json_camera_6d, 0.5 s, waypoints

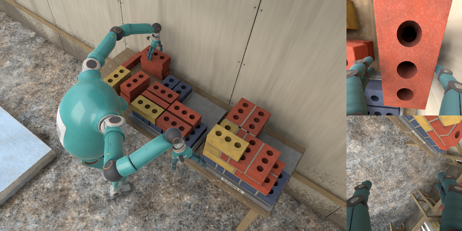R 74 239 1366, 31 66 69, 95 -19 -25, 126, tips 0 -75 146, 12 74 147, -12 74 147. L -137 -469 2220, -8 64 77, 61 -57 54, 120, tips 0 69 145, 12 -68 147, -12 -68 147. Base. Camera 1704, 4 -59 -80
{"right": {"position": [0.074, 0.239, 1.366], "rotation": [0.034, -0.729, 0.684, 0.950, -0.189, -0.249], "gripper": 0.126, "thumb": [0.000, -0.075, 0.146], "index": [0.012, 0.074, 0.147], "middle": [-0.012, 0.074, 0.147]}, "left": {"position": [-0.137, -0.469, 2.220], "rotation": [-0.785, -0.512, 0.349, 0.615, -0.574, 0.541], "gripper": 0.120, "thumb": [0.000, 0.069, 0.145], "index": [0.012, -0.068, 0.147], "middle": [-0.012, -0.068, 0.147]}, "base": [0.000, 0.000, 0.000]}

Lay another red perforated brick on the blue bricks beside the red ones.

{"right": {"position": [0.074, 0.239, 1.366], "rotation": [0.034, -0.729, 0.684, 0.950, -0.189, -0.249], "gripper": 0.126, "thumb": [0.000, -0.075, 0.146], "index": [0.012, 0.074, 0.147], "middle": [-0.012, 0.074, 0.147]}, "left": {"position": [-0.138, -0.454, 2.242], "rotation": [-0.786, -0.510, 0.350, 0.614, -0.576, 0.539], "gripper": 0.119, "thumb": [0.000, 0.066, 0.145], "index": [0.012, -0.066, 0.147], "middle": [-0.012, -0.066, 0.147]}, "base": [0.000, 0.000, 0.000]}
